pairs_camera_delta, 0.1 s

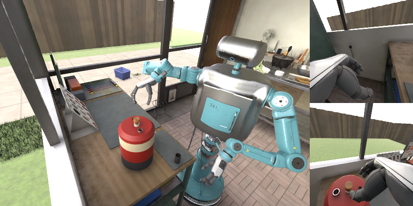R -70 -5 791, -10 99 0, -99 -10 9, 54, tips 15 13 125, 21 81 125, 4 81 125. L 257 379 805, -56 60 57, 29 -51 81, 56, tips 15 -11 124, 21 -82 125, 4 -82 125. Base. Camera 832, 5 -84 -55

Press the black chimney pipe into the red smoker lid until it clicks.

R: position x=+1 y=+0 z=+0 rotation rx=-0.1 ry=-0.1 rz=-0.1 grip=+1 thumb thumb_x=+0 thumb_y=+0 thumb_z=+0 index index_x=+0 index_y=+0 index_z=+0 | L: position x=+1 y=+0 z=+0 rotation rx=-0.1 ry=+0.0 rz=+0.0 grip=+1 thumb thumb_x=+0 thumb_y=+0 thumb_z=+0 index index_x=+0 index_y=+0 index_z=+0 middle middle_x=+0 middle_y=+0 middle_z=+0 | base forward=-26 left=-39 turn_left=-5.4
